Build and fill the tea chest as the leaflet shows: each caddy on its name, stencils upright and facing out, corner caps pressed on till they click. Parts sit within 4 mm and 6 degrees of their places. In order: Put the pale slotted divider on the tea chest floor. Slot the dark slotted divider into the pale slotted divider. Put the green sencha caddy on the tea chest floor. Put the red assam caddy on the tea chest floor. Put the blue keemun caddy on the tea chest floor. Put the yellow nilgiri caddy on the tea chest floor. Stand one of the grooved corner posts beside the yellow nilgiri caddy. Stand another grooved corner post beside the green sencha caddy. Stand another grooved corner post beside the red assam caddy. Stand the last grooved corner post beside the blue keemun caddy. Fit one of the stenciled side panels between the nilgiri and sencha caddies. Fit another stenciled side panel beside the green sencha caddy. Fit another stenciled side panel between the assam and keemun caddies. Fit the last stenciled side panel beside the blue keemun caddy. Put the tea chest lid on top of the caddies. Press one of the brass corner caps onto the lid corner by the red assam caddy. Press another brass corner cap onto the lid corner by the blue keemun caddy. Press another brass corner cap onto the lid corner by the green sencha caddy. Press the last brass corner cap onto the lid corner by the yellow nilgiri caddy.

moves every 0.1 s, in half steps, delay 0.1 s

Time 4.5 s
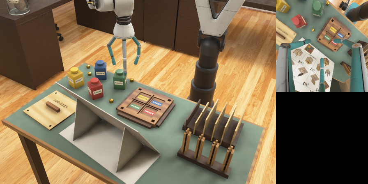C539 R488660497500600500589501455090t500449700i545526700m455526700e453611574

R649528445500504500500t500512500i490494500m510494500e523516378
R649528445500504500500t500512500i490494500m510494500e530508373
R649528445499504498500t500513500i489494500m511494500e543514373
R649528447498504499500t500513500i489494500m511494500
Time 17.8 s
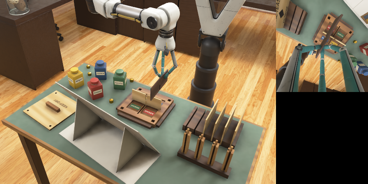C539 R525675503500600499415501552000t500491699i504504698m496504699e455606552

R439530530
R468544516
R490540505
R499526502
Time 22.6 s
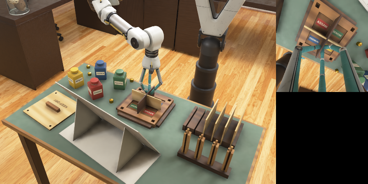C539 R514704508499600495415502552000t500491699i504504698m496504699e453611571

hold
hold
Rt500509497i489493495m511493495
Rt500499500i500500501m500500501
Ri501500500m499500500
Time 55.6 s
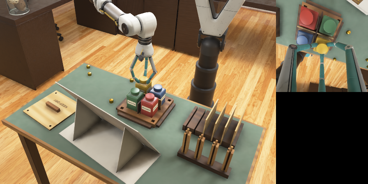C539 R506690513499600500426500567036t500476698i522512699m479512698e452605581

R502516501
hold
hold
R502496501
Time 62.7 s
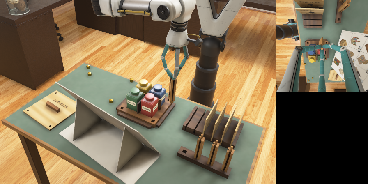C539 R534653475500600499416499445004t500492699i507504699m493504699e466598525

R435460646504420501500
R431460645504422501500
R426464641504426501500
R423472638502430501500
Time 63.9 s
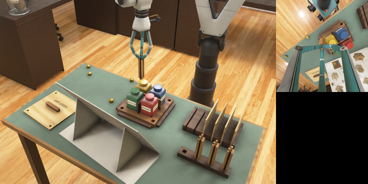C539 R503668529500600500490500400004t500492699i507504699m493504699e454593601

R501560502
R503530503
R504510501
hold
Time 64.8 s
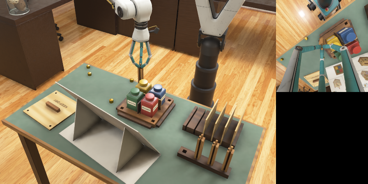C539 R503679529500600500491500400004t500492699i507504699m493504699e454595602

R502500501498504499500
R499504498498510499500
R497508497500518500500
R497510497500520500500
R499512498500516500500
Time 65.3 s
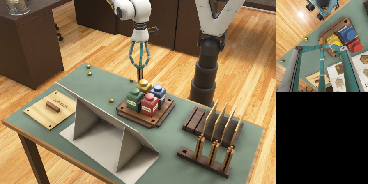C539 R502680529500600500484500401004t500492699i507504699m493504699e454595602

R502512501
R504512501
R506512500499500502500
R506512500501500504500
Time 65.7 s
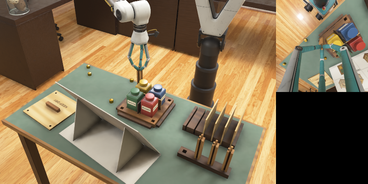C539 R502682529500600500479500402004t500492699i507504699m493504699e454595602

R509510498
R509510498501500504500
R509508498
hold
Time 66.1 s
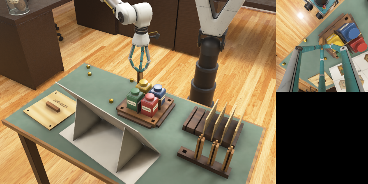C539 R502685528498600500479500402004t500492699i507504699m493504699e454597600

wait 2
Rt500504499i494497498m506496497
Rt500501500i498499500m502499500
Rt500499500i501500500m499500500
Rt500499500i501501500m499501500
Rt500498500i502501500m498501500
Rt500498500i502501500m498501500
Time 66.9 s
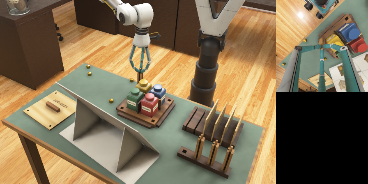C539 R502685528498600500479500402008t500489699i509505699m491505699e454597599

Rt500498500m498501500
Rt500498500i502501500m497502500
Rt500498500
Ri501501500
R502492501t500496500i503502500m497502500
R504474501i503502500
R505454497
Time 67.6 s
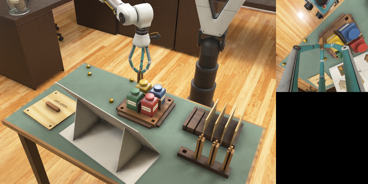C539 R502685528498600500479500402018t500484699i513507699m487508699e454597599

R513440483
R524438459e489500451
R543448423500502500500e486522392
R559460390e486536346
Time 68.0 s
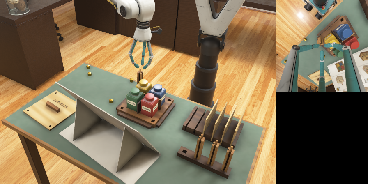C539 R505676525498600500479499402021t500483699i515508699m485509700e453597596

R571474369e499544316
R576482360500502500500
R578488358
R578490358500504500500
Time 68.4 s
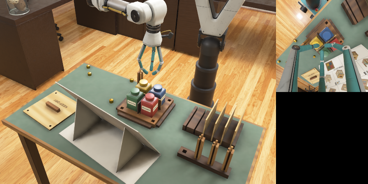C539 R515671503498600501478500403021t500483699i515508699m485509700e452604566

R578492358498504499500
R579494356
R578494358498502499500
R578494358498502499500
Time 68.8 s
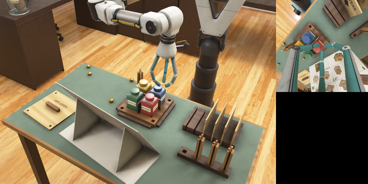C539 R528671479498600501476501403021t500483699i515508699m485509700e461608537

R578492358496504499500
R578492358496504499500
R578494358
R577494358498502499500
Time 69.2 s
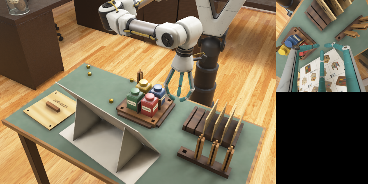C539 R541670455499600501474501403021t500483699i515508699m485509700e475609515

R577498358496502499500
R575506363496502499500
R566520380
R553532405
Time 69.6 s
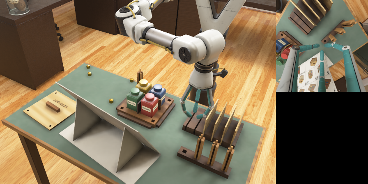C539 R553670431500600501473501404021t500483699i515508699m485509700e493606498

R532542439
R517542470
R507530490
R502514499
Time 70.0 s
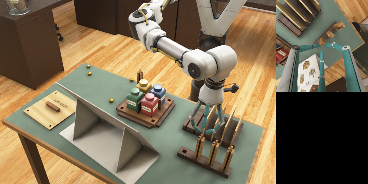C539 R559677420500600501473501404021t500483699i515508699m485509700e505607491

hold
hold
hold
hold
hold
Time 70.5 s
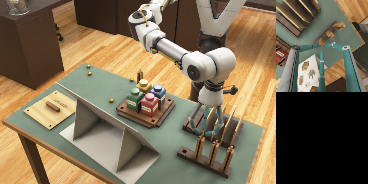C539 R559678420500600500473500404021t500483699i515508699m485509700e505608491

hold
R502516501
R502532501t500502500i498499500m502498500
R502542501t500504500i496498500m504497500
R504536501m504497500
R504524501t500504500i496498500m505498500
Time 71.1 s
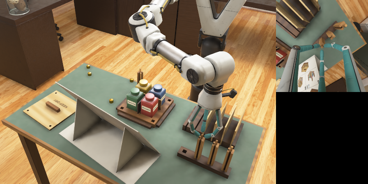C539 R559682420500600500473500404017t500485699i513507699m487507700e505610492

Rt500504500i496498500
Rt500500501i501500500m501500500
Rt500503499i495497498m506496498
Rt500502500i499499500m501499500
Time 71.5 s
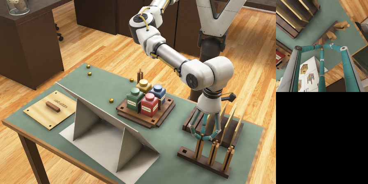C539 R559686420500600500473500404008t500489699i509505699m492505700e506612492

Rt500503499i497498499m503498499
Rt500507498i492496497m508496497
Rm509495496
R502486501i491495497
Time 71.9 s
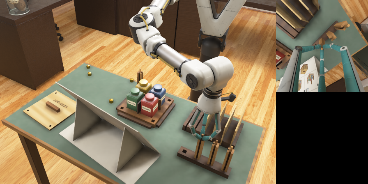C539 R559686420500600500473500404005t500491699i508504699m493504699e506612492

R501466502t500506498
R494444507500506500500
R477432516500514500500i492495497
R447432531500534500500
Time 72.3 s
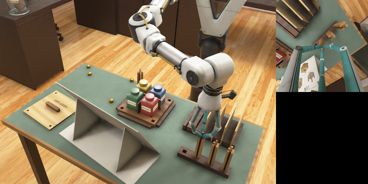C539 R558681420500600500472500404003t500491699i507504699m494504699e505610492

R412440552500560500500
R389448568500586500500
R380460578502606501500
R383468581502618499500e403508584
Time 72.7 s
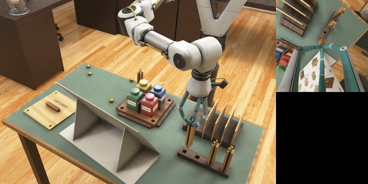C539 R546671427500600499446499416003t500491699i507504699m494504699e492606499

R391474581502624499500e413512585
R400476579502626501500e421512587
R406478579502626501500
R413478579502626501500
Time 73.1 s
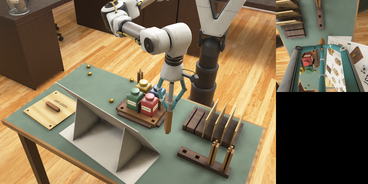C539 R527667440500600499405500470003t500491699i507504699m494504699e476607513

R415478579502626501500
R416478582502626501500
R417478584502626501500
R418478591502626501500
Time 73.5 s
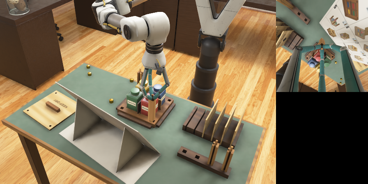C539 R511663453500600500409501542003t500491699i507504699m494504699e466608528

R418478595502626501500
R416480603502626501500
R413486612502624501500
R417502615502614501500
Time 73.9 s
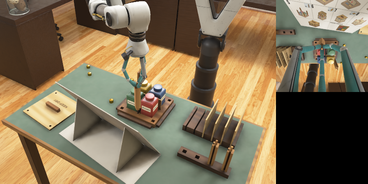C539 R497660469500600500460501592003t500491699i507504699m494504699e457607546

R427524610502594501500
R442554592502570501500
R460580566502546501500
R478588539502526501500
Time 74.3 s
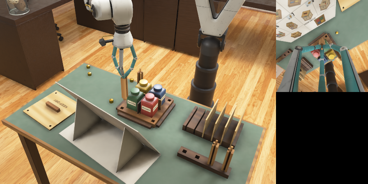C539 R483663487500600500517500599003t500491699i507504699m494504699e452606569

R492578521
R500554508i491496496
R501528502
hold
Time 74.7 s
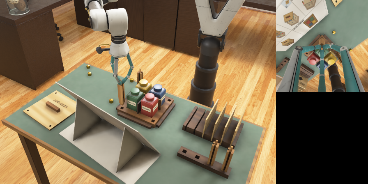C539 R480677492500600501528499596003t500491699i507504699m494504699e452608576

hold
R504498501
hold
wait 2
R504498501498500501500
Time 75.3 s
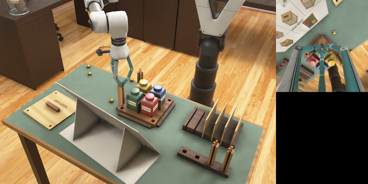C539 R480679492500600501528499596003t500491699i507505698m494504699e453608576

hold
hold
R502496501500500500500
hold
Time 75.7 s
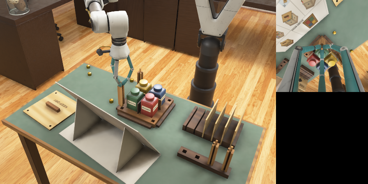C539 R480679492500600500528500596003t500491699i507505698m494504699e452608576

hold
hold
R504500501
R504504501
R506510500
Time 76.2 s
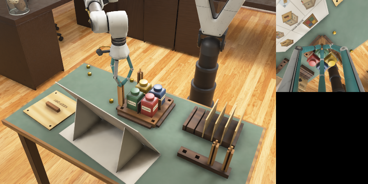C539 R480679492500600500528500596003t500491699i507505698m494504699e452608576

R506512500
R504512499i492495497
R502512501
R502512501
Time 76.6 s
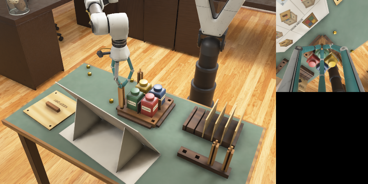C539 R481681492500600500528500596003t500491699i507505698m494504699e453609576

R503512503
R503512503
R503510503498500501500
R503510505
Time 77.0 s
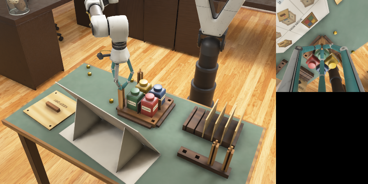C539 R480683492500600500528500596003t500491699i507504698m494504699e453610576

R503508503
R503504503498500499500
hold
hold
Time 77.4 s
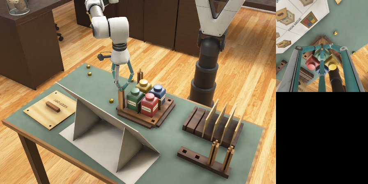C539 R481685492500600499528501596003t500491699i507504698m494504699e453610577

hold
Rt500504499i494496498m506497498
Rt500501500i499499500m501499500
Rt500499500i501500500m499500500
Rt500499500i501501500m499501500
Rt500498500i502501500m498501500
Rt500497500i502501500m498501500
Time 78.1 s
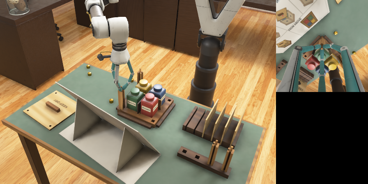C539 R481685492500600498528502596007t500489699i509505699m492505699e453610578

Ri502501500m497501500
Ri502501500m497502500
R504492501t500497500i503502500m496503500
R504472501t500496500i504502500m496503500
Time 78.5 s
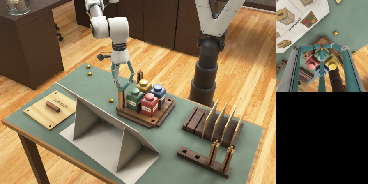C539 R480685492500600498528502596013t500486699i511506699m489506699e453610578

R507452496500498500500
R518438487500494500500
R540438468500486500500m499500500
R571448441502474501500
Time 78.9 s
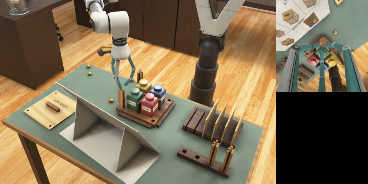C539 R482678491500600498526502596021t500483699i515508699m486509699e453609577

R596460420502462501500
R613474404502448501500e525522362
R619482397499440502500
R624488396499432502500
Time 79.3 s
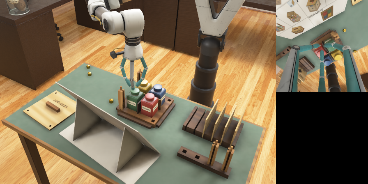C539 R497672478501600499504501600021t500483699i515508699m485509699e455612559

R624490394500426500500
R624492394500422500500
R622492394500420500500
R622492396498418501500
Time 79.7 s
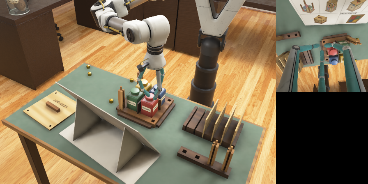C539 R517671460501600500462500592021t500483699i515508699m485509699e464614533

R624492396498418499500
R624492396498418499500
R624494396500420500500
R624494396498424501500
